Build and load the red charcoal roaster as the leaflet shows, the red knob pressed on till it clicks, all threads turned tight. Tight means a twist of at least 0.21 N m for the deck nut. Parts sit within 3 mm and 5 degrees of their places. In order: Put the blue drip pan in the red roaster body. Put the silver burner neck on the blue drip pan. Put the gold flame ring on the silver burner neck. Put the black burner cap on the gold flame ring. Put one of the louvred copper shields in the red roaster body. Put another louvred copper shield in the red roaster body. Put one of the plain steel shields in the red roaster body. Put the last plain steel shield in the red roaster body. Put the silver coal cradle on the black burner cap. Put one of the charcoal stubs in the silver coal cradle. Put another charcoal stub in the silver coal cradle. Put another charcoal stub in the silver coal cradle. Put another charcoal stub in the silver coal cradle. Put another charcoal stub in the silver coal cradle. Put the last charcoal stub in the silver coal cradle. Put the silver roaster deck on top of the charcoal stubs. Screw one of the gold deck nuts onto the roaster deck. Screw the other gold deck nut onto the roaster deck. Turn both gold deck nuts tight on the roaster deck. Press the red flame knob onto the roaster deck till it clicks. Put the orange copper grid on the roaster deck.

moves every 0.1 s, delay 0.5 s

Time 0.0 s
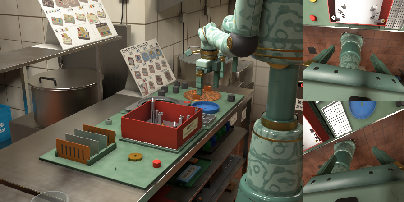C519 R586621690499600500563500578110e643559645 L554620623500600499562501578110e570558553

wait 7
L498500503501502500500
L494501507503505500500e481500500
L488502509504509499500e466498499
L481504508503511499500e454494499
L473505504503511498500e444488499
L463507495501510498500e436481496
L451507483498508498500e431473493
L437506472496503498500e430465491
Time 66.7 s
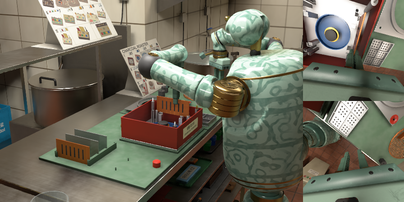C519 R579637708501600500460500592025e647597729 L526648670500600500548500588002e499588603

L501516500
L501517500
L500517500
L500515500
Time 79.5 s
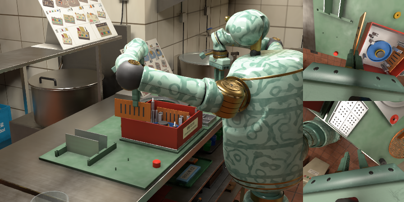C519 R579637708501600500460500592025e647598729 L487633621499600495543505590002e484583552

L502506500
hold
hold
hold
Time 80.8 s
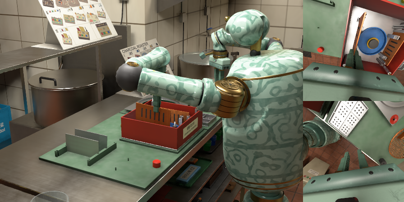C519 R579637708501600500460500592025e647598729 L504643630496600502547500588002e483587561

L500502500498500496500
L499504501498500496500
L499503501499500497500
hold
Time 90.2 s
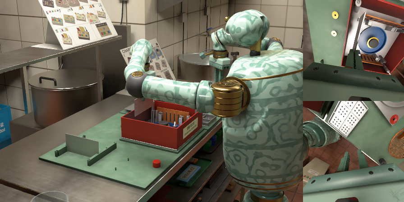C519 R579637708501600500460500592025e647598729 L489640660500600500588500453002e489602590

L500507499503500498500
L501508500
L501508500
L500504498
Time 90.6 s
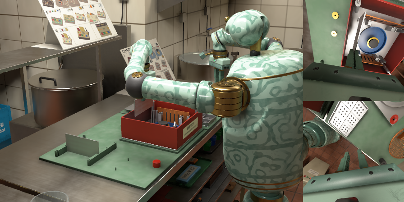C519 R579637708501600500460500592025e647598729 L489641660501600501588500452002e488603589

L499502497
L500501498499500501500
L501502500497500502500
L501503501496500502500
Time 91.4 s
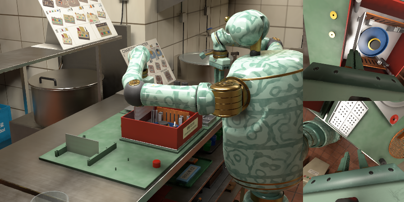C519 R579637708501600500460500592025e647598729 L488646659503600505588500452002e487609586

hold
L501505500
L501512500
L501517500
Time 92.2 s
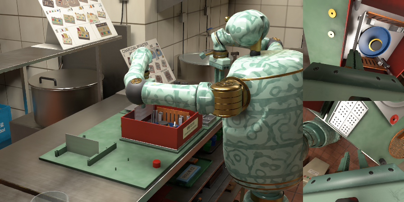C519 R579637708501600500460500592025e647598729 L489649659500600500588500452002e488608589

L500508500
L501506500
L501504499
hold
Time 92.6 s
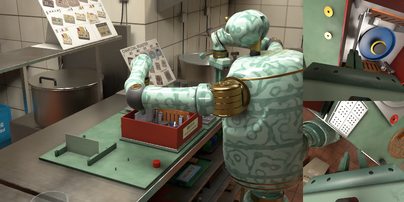C519 R579637708501600500460500592025e647598729 L489657659500600500588500452002e489613588

L500500499
hold
hold
L500499499
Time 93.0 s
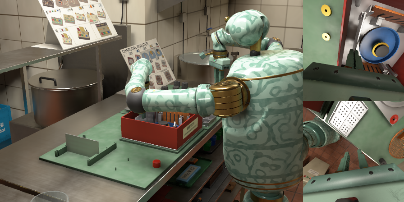C519 R579637708501600500460500592025e647598729 L489661659500600500588499452002e489616588

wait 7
L500499500500500500523
hold
hold
L501500499
L501498499
L501490499
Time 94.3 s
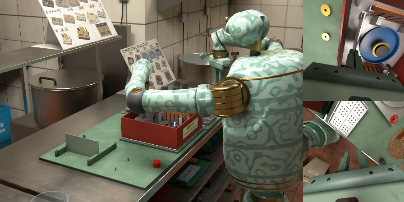C519 R579637708501600500460500592025e647598729 L489661659500600500588500452002e489617588

L500478500
L498464498500499500500
L493457493500495500500
L480469479500483500500
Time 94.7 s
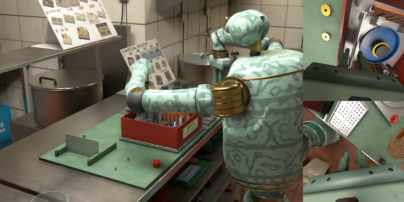C519 R579637708501600500460500592025e647598729 L489661659500600500588499452025e489616588

L467487465500472500500
L460499457500467500500
L460503456500467500500
L460504457500466500500
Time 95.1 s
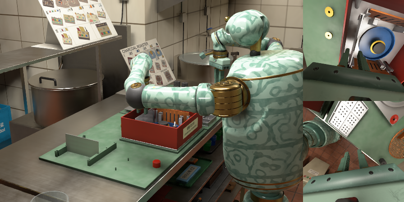C519 R579637708501600500460500592025e647598729 L488653659500600500588500453025e488611588

L460505457500466500500e494501466
L460505457499466500500e497502468
L460505457499466500500
L460504457500467500500
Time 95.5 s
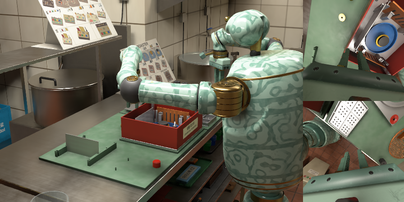C519 R579637708501600500460500592025e647598729 L477645647500600500599500485025e484603576

L461504459500468501500
L464504462499470501500
L468505467499473500500
L475506473500478500500
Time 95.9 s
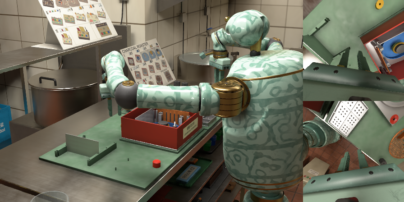C519 R579637708501600500460500592025e647598729 L460647629500600500594500533025e481603561

L481508479500484501500
L489510487500491501500
L496510495
L500506499500499500500
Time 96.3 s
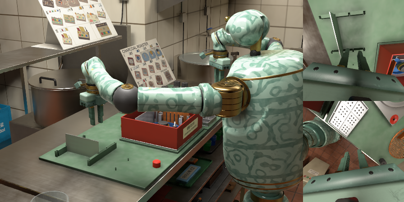C519 R579637708501600500460500592025e647598729 L444649612500600500569500572025e481603551

hold
hold
L500501500500500501494
L500507500
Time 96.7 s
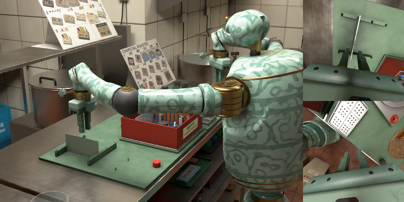C519 R579637708501600500460500592025e647598729 L435653603500600500549500587025e481604548

L500514499500499500500
L500518499
L500519499
L501516500
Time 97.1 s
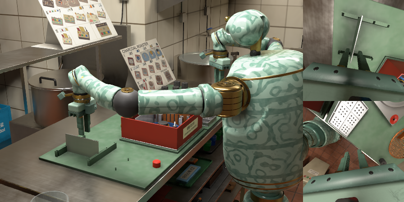C519 R579637708501600500460500592025e647598729 L435654603500600500549500587025e481605548

L501512500
L500506500
hold
hold
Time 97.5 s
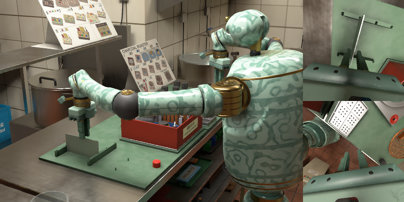C519 R579637708501600500460500592025e647598729 L435659603500600500548500588019e481607548

hold
L501499500500500500481
hold
hold
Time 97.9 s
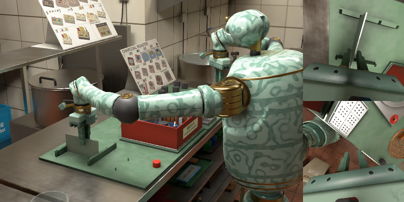C519 R579637708501600500460500592025e647598729 L435665603500600500548500588019e481610548

hold
L501494500
L501485500
L501469500
L503453501500501500500
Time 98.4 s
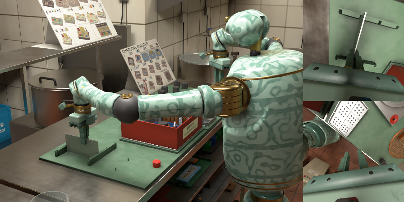C519 R579637708501600500460500592025e647598729 L435665603500600500548500588002e481610548

L510444504500505500500
L520443507500510500500
L533451512500516500500
L545464516500521500500
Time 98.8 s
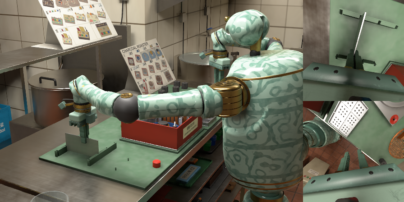C519 R579637708501600500460500592025e647598729 L435662603500600500548500588002e481609548

L554478519500525500500
L558489520500527499500
L560496521500528499500
L561499522500529499500
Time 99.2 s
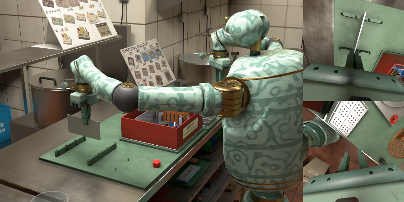C519 R579637708501600500460500592025e647598729 L439642605500600500554500584002e481599548

L561499522500529499500
L561499522500529499500
L561499522500529499500
L561499522500529499500
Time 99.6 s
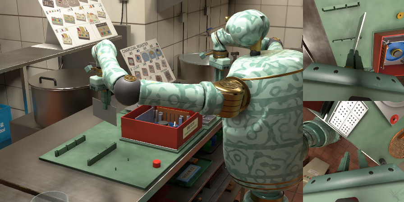C519 R579637708501600500460500592025e647598729 L459632612499600500579501562002e482594546

L560499522501528499500e500502533
L561500522501528499500
L558502520500528499500
L554504519500526500500
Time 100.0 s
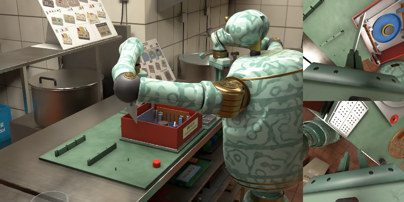C519 R579637708501600500460500592025e647598729 L484632621500600500597500526002e482593551

L545509516501521499500
L534514512501516499500e506516529
L522516507500510499500
L511515503500505500500
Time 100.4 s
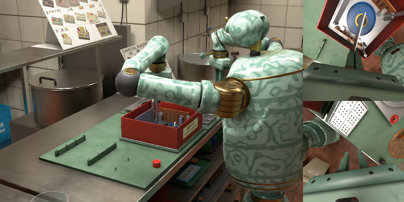C519 R579637708501600500460500592025e647598729 L508632630500600500599500486002e482592564

L504510501
L501504500
hold
L501499499
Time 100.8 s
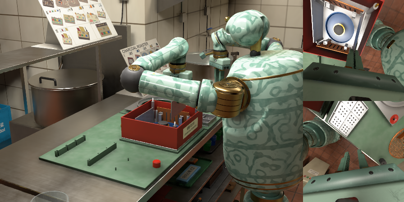C519 R580637708501600500460500592025e647598729 L526636637500600500590500456002e485595579

hold
L500501499502500499500
L500503498504500498500
L500506497504499498500
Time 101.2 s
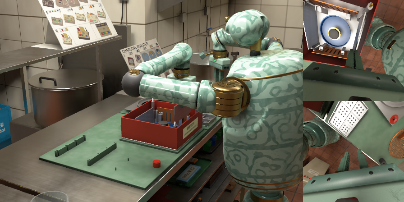C519 R579637708501600500460500592025e647598729 L529640638500600500588500452002e486599582

L500507498504499499500
L501508499503500499500
L501508500
L500507499
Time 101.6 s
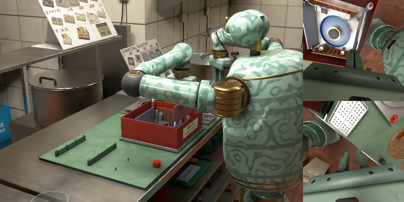C519 R579637708501600500460500592025e647598729 L529641638500600501588500452002e485599581

L499503497
L499501497499500500500
L501502499497500501500
L501504501495500502500
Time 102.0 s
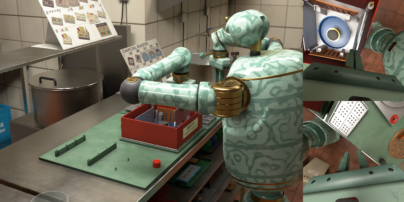C519 R579637708501600500460500592025e647598729 L529644637503600506588501453002e484605578

L502504501496500502500
L501502501498499501500
L501500500499500501500
hold
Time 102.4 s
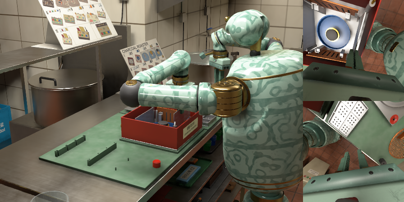C519 R579637708501600500460500592025e647598729 L529646636503600506588500453002e484606577

hold
hold
L501505499
L501512499e500514500
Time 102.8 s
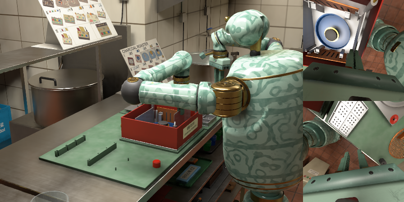C519 R579637708501600500460500592025e647598729 L529648637500600501588500453002e485605581

L501517500
L501518500
L501516499
L501514499
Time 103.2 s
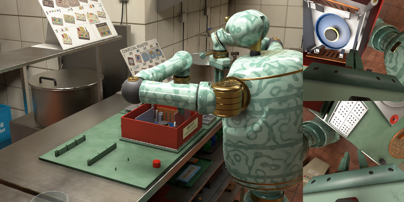C519 R579637708501600500460500592025e647598729 L529648637500600500588500452002e485605581

L501512499
L501509499
L501506499
L501504500
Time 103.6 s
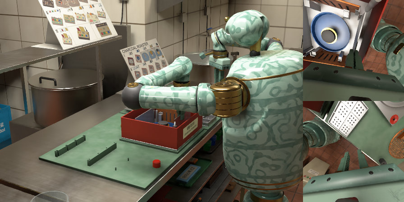C519 R579637708501600500460500592025e647598729 L529655637500600500588500452002e485611581

L501502500
hold
hold
L500499500
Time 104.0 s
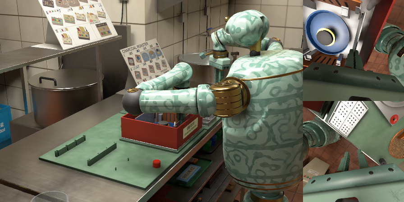C519 R579637708501600500460500592025e647598729 L529660637499600500588501452002e486615581

hold
hold
hold
R500499500500500500494 L501500500500500500523
hold
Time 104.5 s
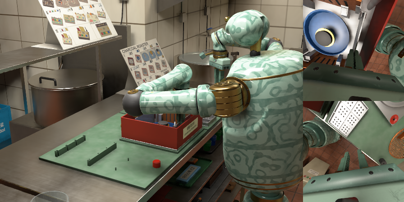C519 R579637708501600500460500592025e647598729 L529661637500600500588501452002e486616581

hold
R501500499 L500499499
R499501498500502500500 L500496499
R494504496500507500500 L500488499
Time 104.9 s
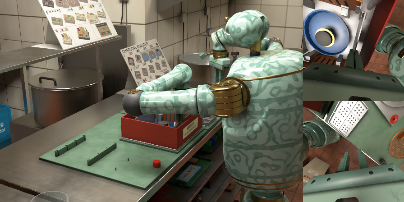C519 R579637708501600500460500592025e647598729 L529661637500600500588500452007e486616581

R486508493500513500500 L499475497
R479513489500521500500 L496460493
R473516485500527501500 L490452485e494462484
R470518483500530501500 L482454473e493466469
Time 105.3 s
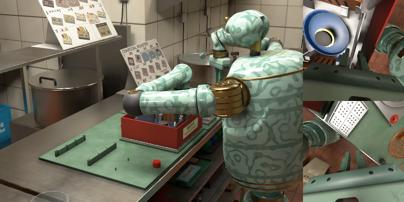C519 R579637708501600500460500592019e647598729 L529661637500600500588500452025e486616581

R468520483500531501500 L474463463e492475454
R467522483501532501500 L468477455e493487442
R470525483500530501500 L465490450e496499434
R474529486500526501500 L464498448e501508432
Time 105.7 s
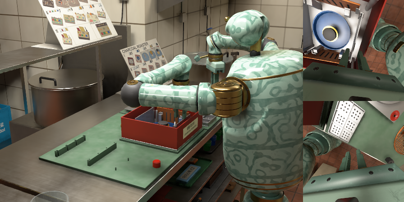C519 R573642705501600500482500598019e641598730 L528649635500600500588500452025e485607580

R480531489500520501500 L463501448
R488530493500513501500 L464502448
R494526496500507501500 L464502449
R498519498 L466502450
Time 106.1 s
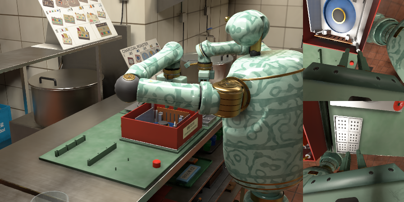C519 R560651698501600500526499597019e626598731 L517636620500600501588501452025e481597562

R499511499 L469502455
R500505500 L474502462
R500501500500500500500 L479502471
L486502480
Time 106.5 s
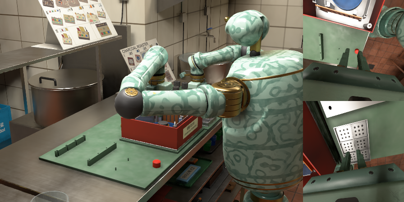C519 R552663694500600500550500587019e615603729 L502636599500600501588500452025e484600534

R501499500 L491501487
L496500494
hold
hold
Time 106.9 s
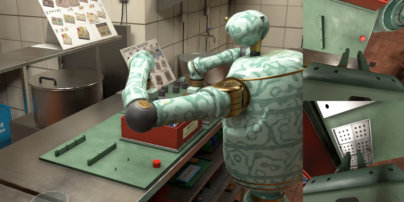C519 R552667694500600500551500586019e615606729 L490637582500600501588500452025e493603514

hold
R502506503
R503512506500499500500
R503518505
